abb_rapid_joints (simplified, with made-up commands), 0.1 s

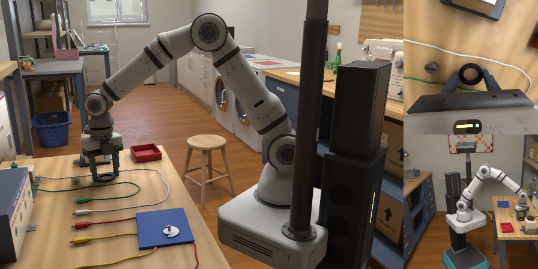R joints -40 28 99 1 53 54, 468 349 14, -1 0 -100, -24 -97 0, 57. Torso joints 376. Base. Camera -424 946 474, 62 -73 -31, -76 -64 -1
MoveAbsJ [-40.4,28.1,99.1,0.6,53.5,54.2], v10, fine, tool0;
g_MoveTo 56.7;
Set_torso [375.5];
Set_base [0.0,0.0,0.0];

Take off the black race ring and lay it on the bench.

MoveAbsJ [-40.4,28.5,99.2,0.6,53.0,54.1], v30, fine, tool0;
g_MoveTo 44.6;
